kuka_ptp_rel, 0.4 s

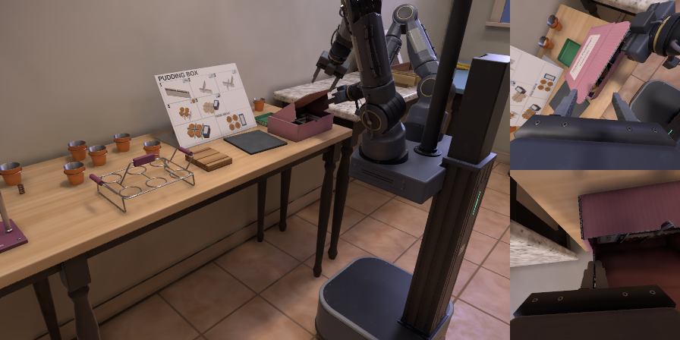R joints 5 42 26 136 -147 67 140, 484 -115 122, 87 0 -48, 1 100 3, 2. L joints -3 10 38 121 -49 45 3, 401 53 244, 49 -14 -86, -80 -45 -38, 65. Torso joints 555. Base. Camera -488 1312 598, 63 -64 -44, -70 -71 3

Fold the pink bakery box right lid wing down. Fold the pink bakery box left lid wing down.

R: PTP_REL {A1 -0.01, A2 -0.02, A3 0.01, A4 0.05, A5 0.01, A6 0.05, A7 0.02}
R: GRIP(0.0)
L: PTP_REL {A1 -4.18, A2 10.92, A3 1.60, A4 -10.70, A5 0.10, A6 12.42, A7 -13.00}
